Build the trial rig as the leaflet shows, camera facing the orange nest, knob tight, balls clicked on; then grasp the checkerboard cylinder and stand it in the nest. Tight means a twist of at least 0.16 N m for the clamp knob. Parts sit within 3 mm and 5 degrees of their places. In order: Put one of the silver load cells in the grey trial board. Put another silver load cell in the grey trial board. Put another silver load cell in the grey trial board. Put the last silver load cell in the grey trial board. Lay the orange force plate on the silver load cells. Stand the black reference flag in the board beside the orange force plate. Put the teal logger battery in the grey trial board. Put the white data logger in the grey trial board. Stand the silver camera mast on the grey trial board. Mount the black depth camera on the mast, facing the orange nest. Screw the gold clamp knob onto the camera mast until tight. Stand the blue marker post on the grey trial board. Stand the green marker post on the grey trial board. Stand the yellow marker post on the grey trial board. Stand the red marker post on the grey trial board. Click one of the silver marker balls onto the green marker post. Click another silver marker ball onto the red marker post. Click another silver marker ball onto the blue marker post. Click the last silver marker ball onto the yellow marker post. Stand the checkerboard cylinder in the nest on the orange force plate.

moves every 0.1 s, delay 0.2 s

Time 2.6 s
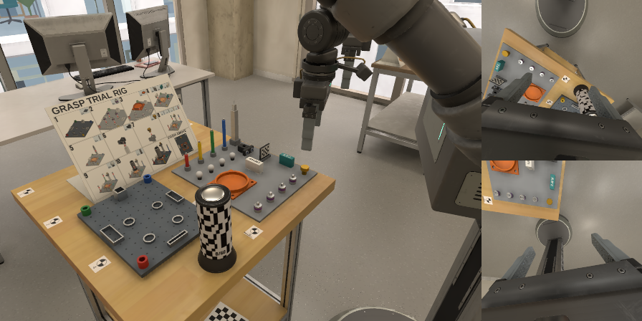C531 R579573474500600500534500594110e607499531 L543583409500600500466500406110e527496351

hold
R500498500 L500498500
R500494500e500494500 L500494500e500494500
R500487500e500487500 L500487500e500487500
R500481499e500481500 L500481500e500481500
R501476499e501478500 L501476499e501478499
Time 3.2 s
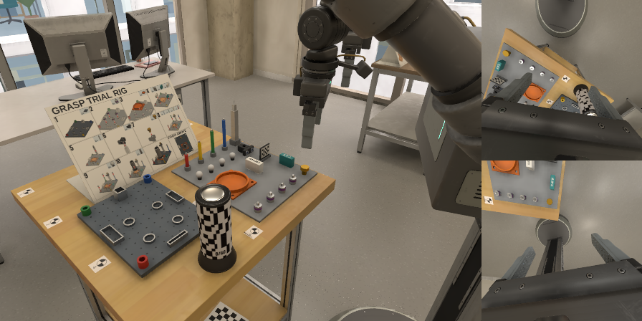C531 R579571474500600500534500594110e607498531 L543581409500600500466500406110e527495351

R501473500e502476499 L501473499e502476498
R500476500e501478500 L500476500e501477499
R500479500e500479500 L500479500e500479500
R500480500e500479500 L500480500e500479500
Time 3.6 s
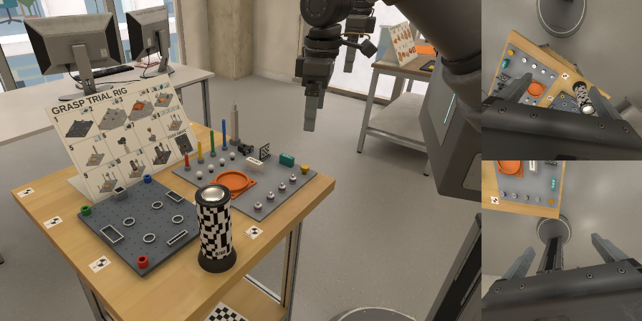C531 R579561474500600500534500594110e607489530 L544571409500600500466500406110e528486350

R500479500e500479500 L499479500e500479500
R500480500e499480500 L500480500e499480501
R500478500e500479500 L500478500e500479500
R500479500e500479500 L500479500e500479500
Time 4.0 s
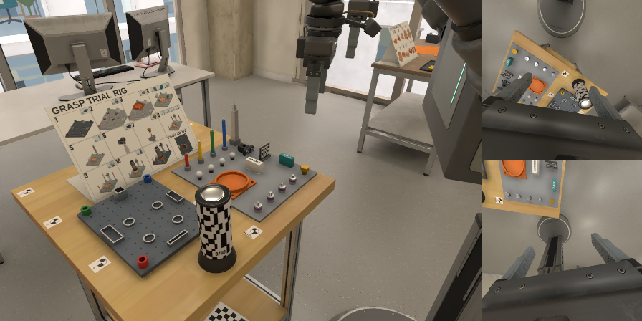C531 R579552474500600500534500594110e607480530 L543562409500600500466500406110e528477350

R500480500e500479500 L500480500e500480500
R500480500e500480500 L500480500e500480500
R500479500e500479500 L500479500e500479500
R500479500e499479500 L500480500e500479500
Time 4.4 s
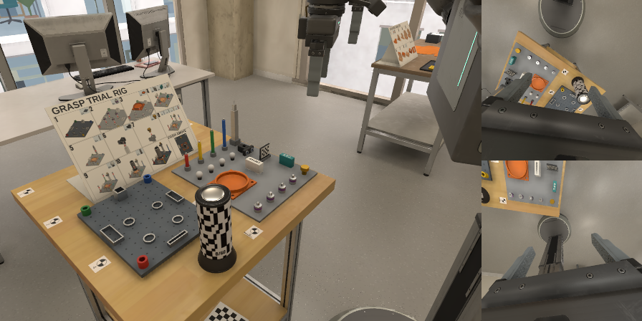C531 R579544474500600500534500594110e607471530 L543553409500600500466500406110e528468350

R500480500e499479500 L501480500e499479500
R500482499e498480500 L500482500e498480501
R501487500e497483501 L500487500e497484502
R500493500 L500493499
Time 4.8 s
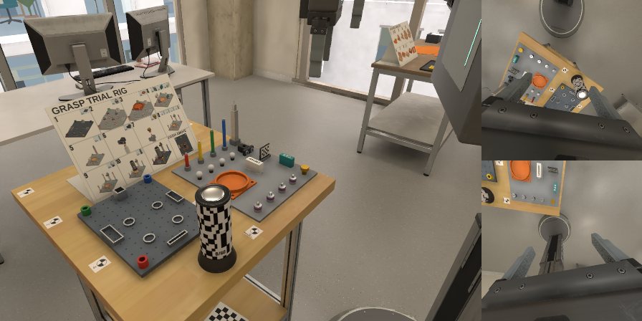C531 R579535474500600500534500594110e607462530 L543544409500600500466500406110e528459350

hold
hold
hold
hold
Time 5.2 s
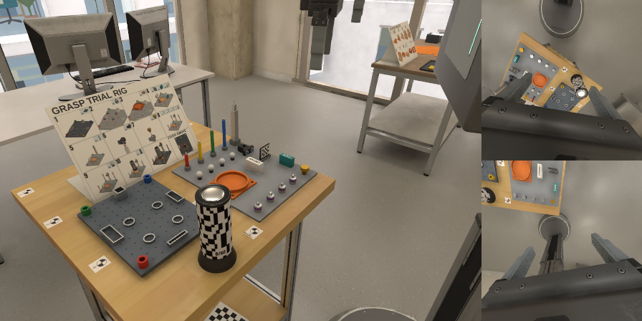C531 R579533474500600500534500594110e606458531 L543542409500600500466500406110e527455351

B502500502
B512500510
B527501523
B541501535
B548502540
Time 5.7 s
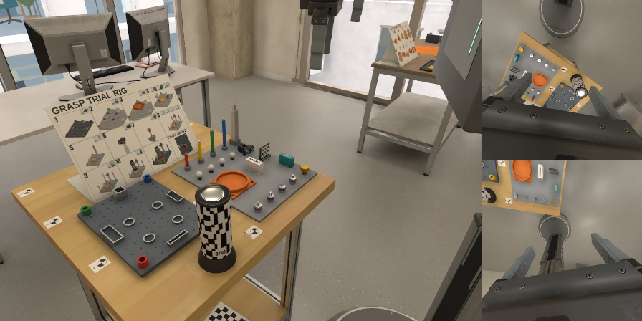C531 R578532473499600500533500594110e603458531 L543541408500600500467500406110e526455350

B549502541
B543501535
B531501525
B514500513
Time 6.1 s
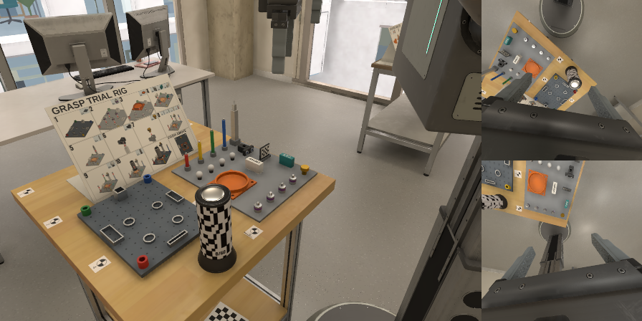C531 R548533472500600500522500598110e570458531 L521542403500600500478500402110e514455343

B503500498
B499500487
B499500477
R500500502 L499500502 B499500468
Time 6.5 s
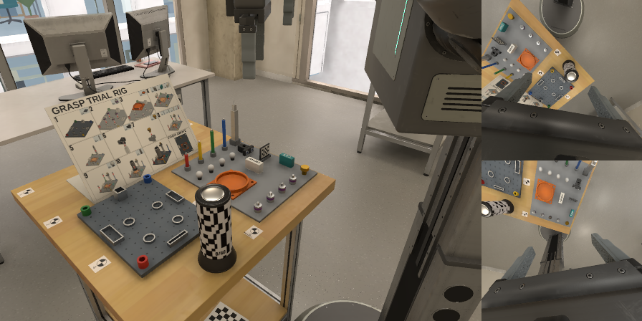C531 R536533470501600500518500598110e556457531 L512543400501600500482500402110e509455340

L491503503 B500500460
B501500452
B501500445
R505499500 B500500438
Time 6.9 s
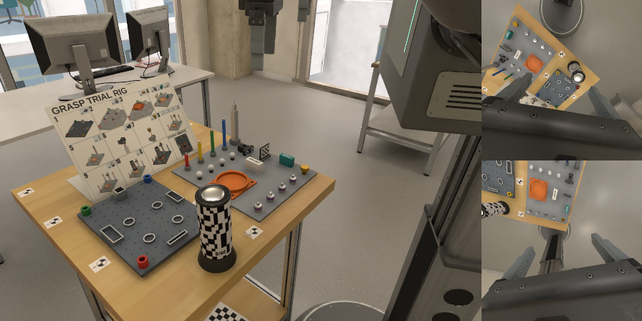C531 R546532476499600500527500596110e568458535 L515542409500600500474500404110e503455350

L508497500 B499500432
R506499500 B499500427
B500500424
B500500422
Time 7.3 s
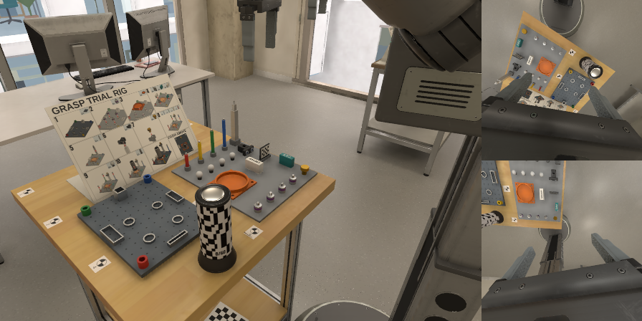C531 R559532487500600500544500590110e593458541 L517542427500600500456500410110e495455371

B500500420
B500500419
B500500418
B500500421
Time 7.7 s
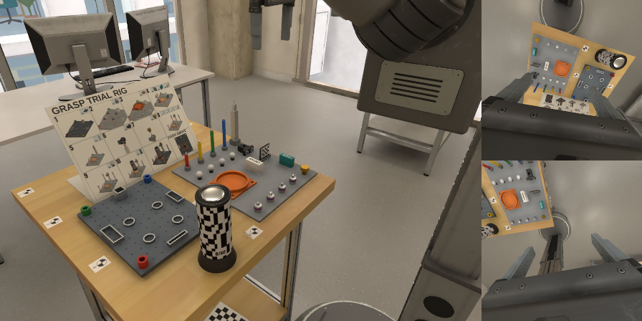C531 R582533498500600500566500575110e634458540 L525542451500600500434500425110e490455407

B500500424
B500500429
B500500434
B500500439
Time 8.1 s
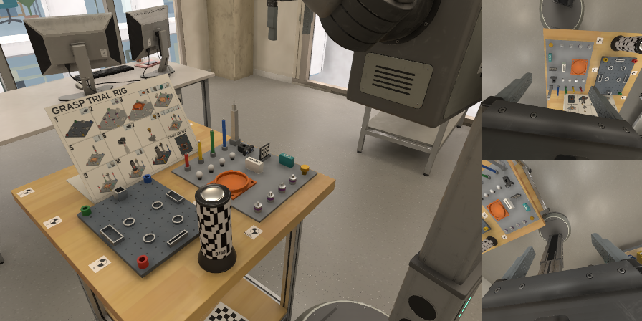C531 R604532502499600500580501559110e658458534 L538542468500600500420500440110e492455428

B500500446
B500500453
B500500462
B500500469
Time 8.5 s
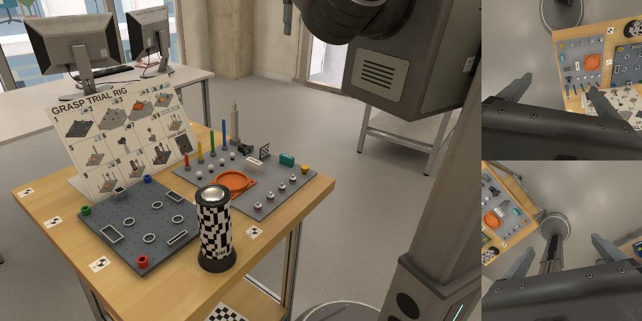C531 R621532502500600500590500543110e681458523 L550542481500600500410500456110e498455450

R498500500 B500500479
R497499500 L497500499 B500500488
hold
hold
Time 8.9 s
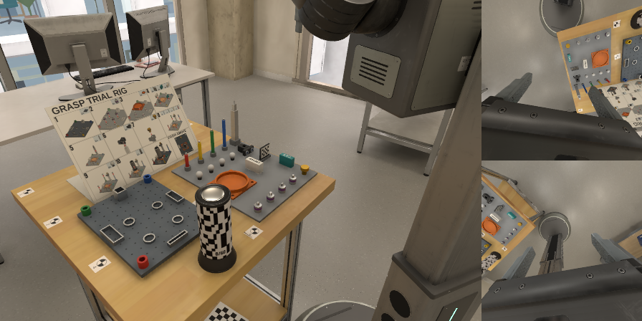C531 R631532500499600500594501534110e692458516 L559542486500600500406500465110e503455461

R499500499
hold
hold
L500505498500497500500
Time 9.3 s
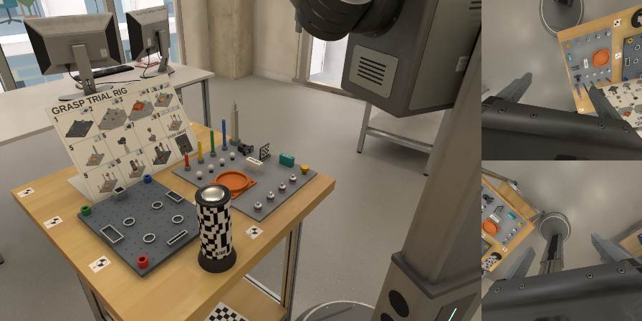C531 R631532500500600500594500534110e692458516 L558542487500600500406500466110e503455462

L498512496500493500500
L496523492500488500500
L494530490500484500500
L494535488500482500500
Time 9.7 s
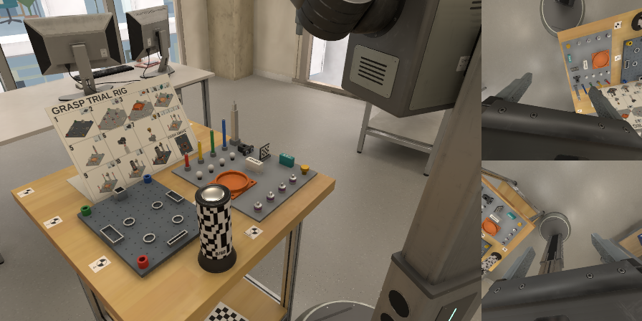C531 R631532500500600500594500534110e692458516 L558545485500600500409500460110e502458464

L495536488500481500500
L495536488500481500500
L495536488500481500460e497522513
L494536490500480500460
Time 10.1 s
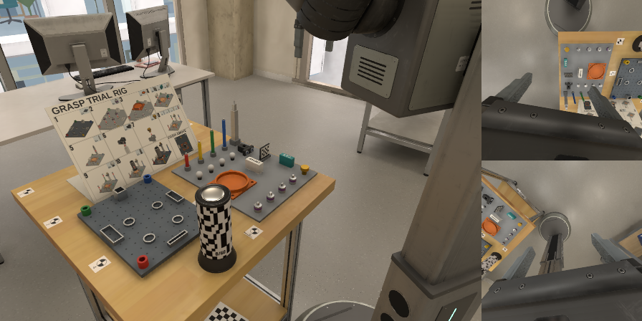C531 R631532500500600500594500534110e692458516 L556558481500600500421500439110e500466468

L495536493500480500460
L495536495500481500460
L495536495500481500460
L494536494500480500468
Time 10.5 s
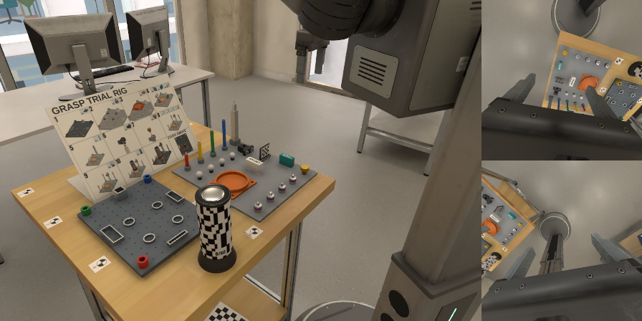C531 R631532500500600500594500534110e692458516 L554574477500600500441500419090e499476474

L494537493501480500500e497531510
L494536491501481500500e499531509
L495536488500481500500
L495535486500481500500
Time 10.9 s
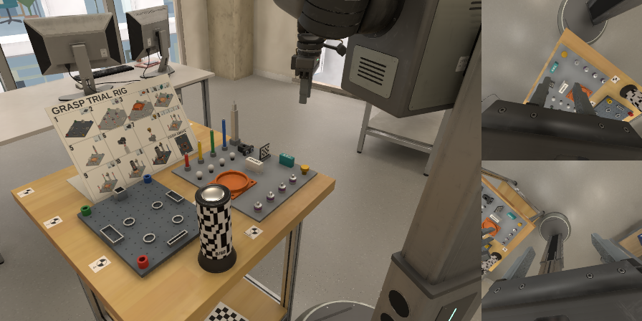C531 R631532500500600500594500534110e692458516 L551589475500600500467500406044e498490479

L494537484500480500500
L493537481500480500500
L493537480501481500500
L494541480501482500500e496543498
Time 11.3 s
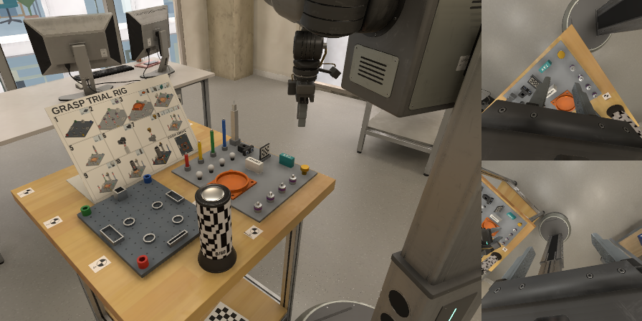C531 R631532500500600500594500534110e692458516 L548607468500600499499499400044e497510482

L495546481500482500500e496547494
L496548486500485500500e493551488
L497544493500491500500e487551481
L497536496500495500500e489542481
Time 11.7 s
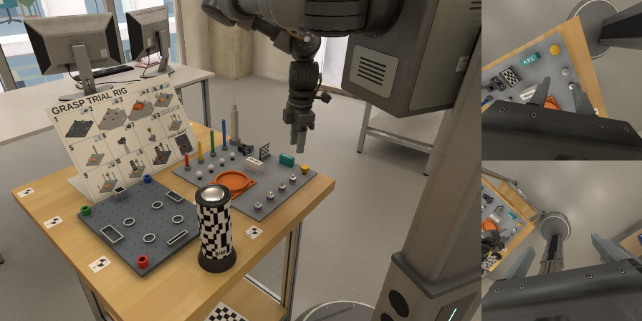C531 R631532500500600500594500534110e692458516 L546625460500600500525500403044e495530479

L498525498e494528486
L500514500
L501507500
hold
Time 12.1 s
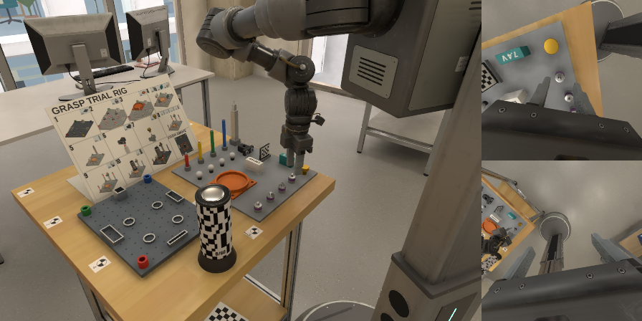C531 R631532500500600500594500534110e692458516 L545638459500600499532499405044e492542474

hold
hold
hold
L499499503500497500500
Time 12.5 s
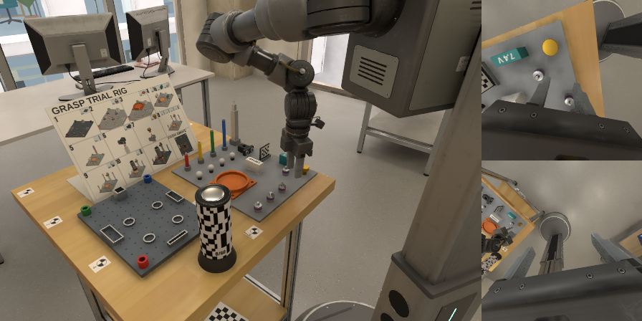C531 R631532500500600500594500534110e692458516 L545640459500600500532500405044e491544473

L498497507500494500500
L495495515500491500500
L493494520500488500500
L493496521500487500500
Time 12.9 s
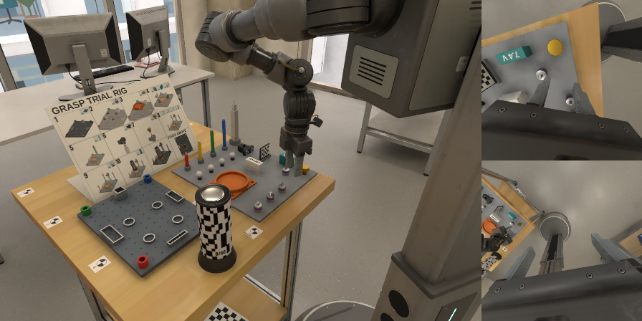C531 R631532500500600500594500534110e692458516 L544639461500600500537500407044e491543473

L494499517500488500500
L495502513501491500500
L496505509501495500500
L499506504500498500500
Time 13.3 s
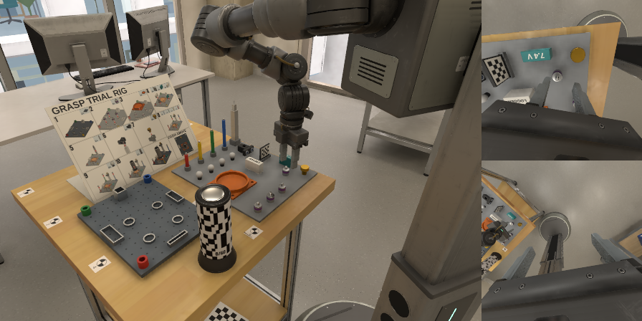C531 R631532500500600500594500534110e692458516 L542638469500600500553500415044e488539472

L500504501
hold
hold
hold
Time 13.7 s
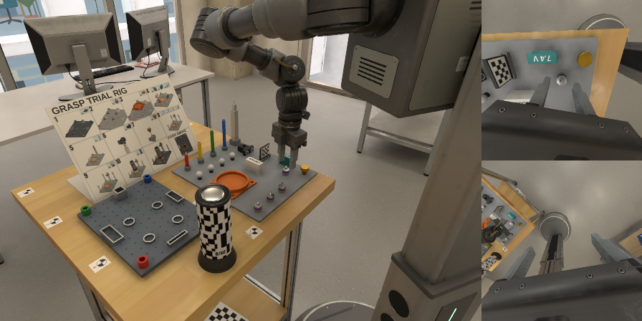C531 R631532500500600500594500534110e692458516 L541640471500600500555500417044e488540472

L499507499
L499513499
L499515500
L500513501
L500510500
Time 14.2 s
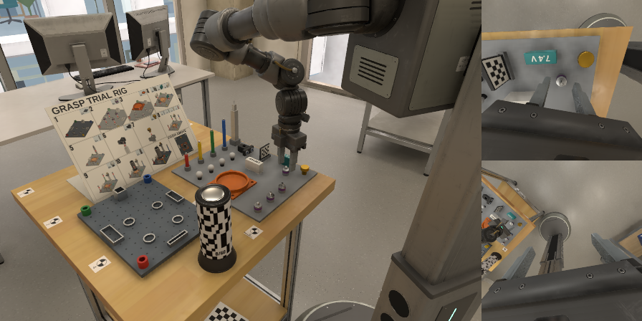C531 R631532500500600500594500534110e692458516 L541643470500600500555500417044e488542471

L500505500
L500502500
hold
hold
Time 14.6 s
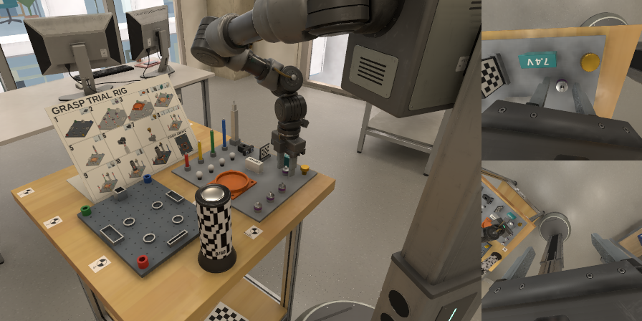C531 R631532500500600500594500534110e692458516 L541647471500600500555500417044e488546470

L500500500500500500460
L500500500500500500460
L500500500500500500460
L501499499500500500463
hold
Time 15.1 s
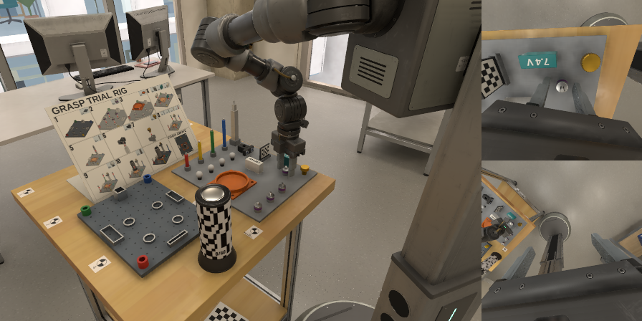C531 R631532500500600500594500534110e692458516 L541647471500600500555500417030e488546470

L500500500
hold
hold
hold
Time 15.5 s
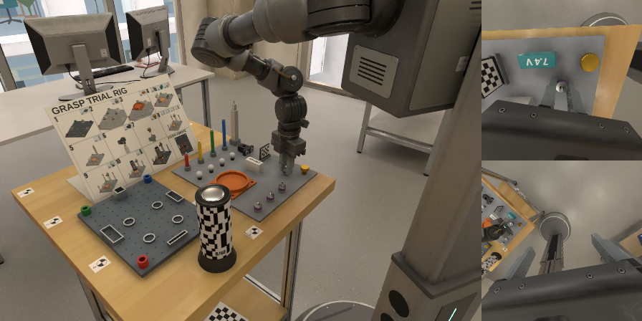C531 R631532500500600500594500534110e692458516 L541647471500600500555500417020e488546470

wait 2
L500494500
L500488500
L500486500
L500487500e501488505
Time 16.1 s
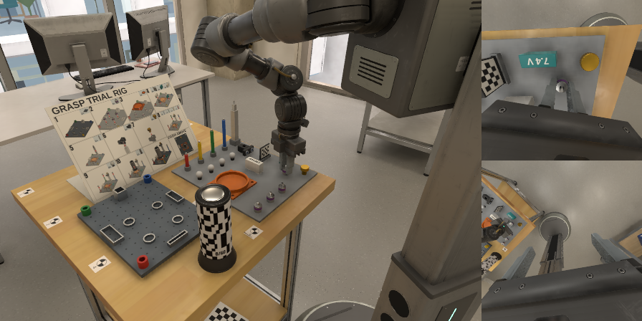C531 R631532500500600500594500534110e692458516 L541646471500600500555500417020e488545470

L500491500
L500495500
L500498500
L500499500
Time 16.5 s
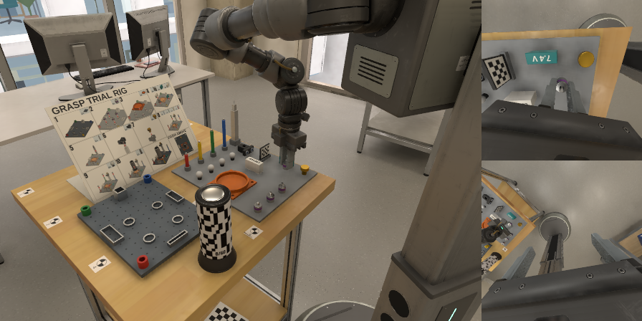C531 R631532500500600500594500534110e692458516 L541641471500600500555500417020e488541471

hold
hold
L494498496500498500500
L486496492500496500500
L473495485500492500500
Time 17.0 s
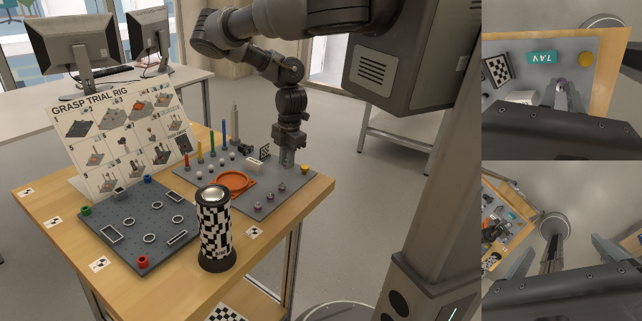C531 R631532500500600500594500534110e692458516 L541641471500600500555500417020e488541471

L461496479500489500500
L454497475500488500500
L452498473500487500500
L452498473500487500500
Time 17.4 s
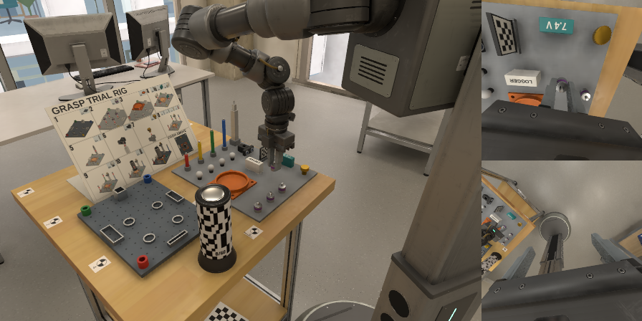C531 R631532500499600500594500534110e692458516 L528639464500600500565500424020e477539463

L453498473500487500500e464494436
L453497474500487500500
L452497473500487500500
L452497474500487500500
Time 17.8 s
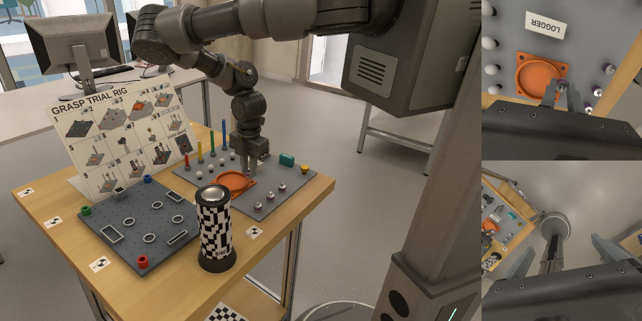C531 R631532500500600500594500534110e692458516 L508638453500600500579500438020e460535439

L452498474500487501500
L453498474500487501500
L453498474500487500500
L453497474500487500500
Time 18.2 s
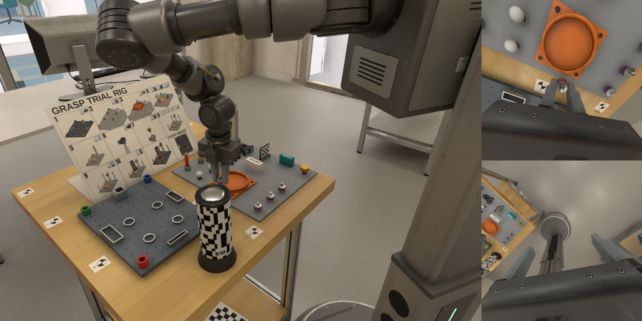C531 R631532500500600500594500534110e692458516 L485637441500600500590500456020e451529407

L452497474500487500500
L453498474500487501500
L452498473500486501500
L453498474500487500500
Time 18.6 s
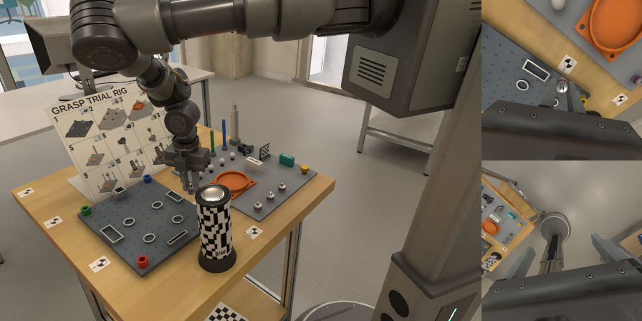C531 R631532500500600500594500534110e692458516 L467636431500600500596500472020e450525392

L452498474500487500500
L453499475500487501500
L456500476500488501500
L463504479500490500500
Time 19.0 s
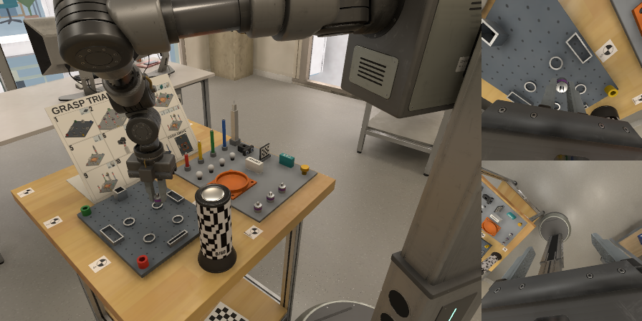C531 R631532500500600500594500534110e692458516 L447636420500600500600500492020e452522379

L470508483500492500500
L481512490500495501500
L491512496
L498509499500499501500
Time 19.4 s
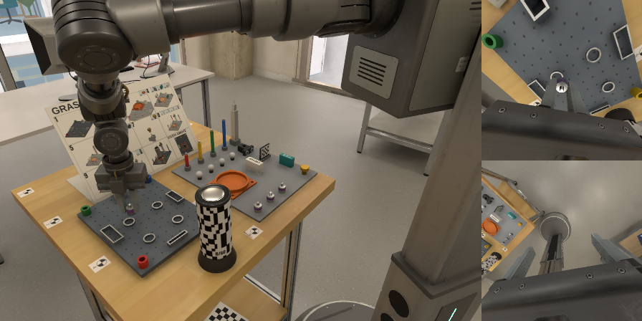C531 R631532500500600500594500534110e692458516 L431639412500600500600500506020e452522377

L501505500
hold
hold
L500500500
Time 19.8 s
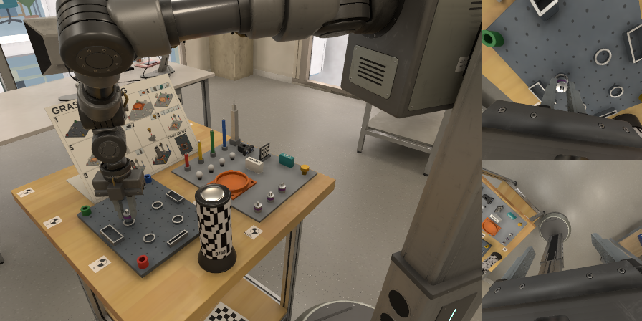C531 R631532500500600500594500534110e692458516 L431642412499600500600501506020e452523379

hold
L500500500500500499500
L500502500
L500505499
L500508499
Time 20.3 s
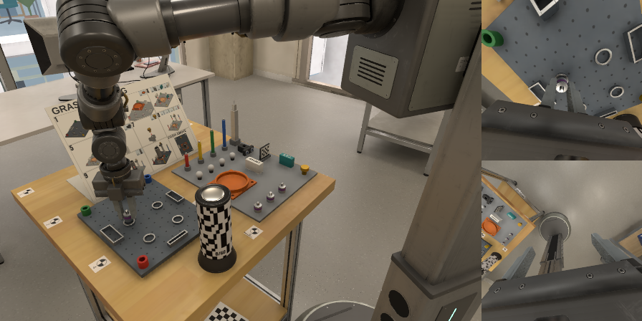C531 R631532500500600500594500534110e692458516 L431642412500600500600500507020e452523379

L500508500
L500506500
L500503500
L500502500
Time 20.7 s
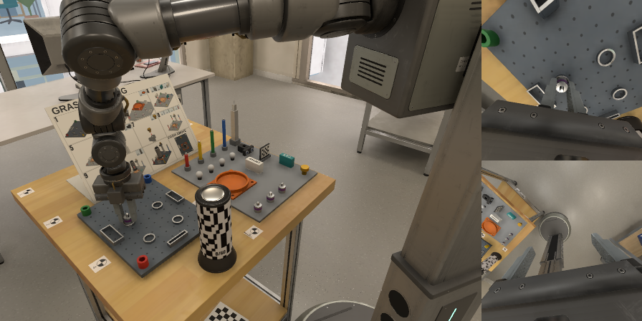C531 R631532500500600500594500534110e692458516 L431645412500600500600500506020e452525381

hold
hold
hold
L500502500500500500515
